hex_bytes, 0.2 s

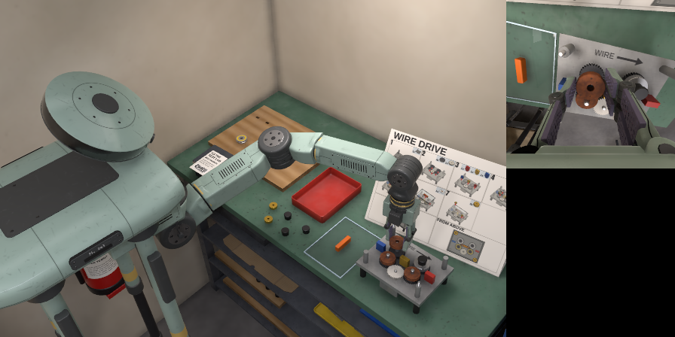R 278 1214 1034, 0 100 0, 82 0 -57, 41. Camera 1335, -7 66 75, 99 10 0

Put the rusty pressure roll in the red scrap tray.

8086C8717800800800BA7
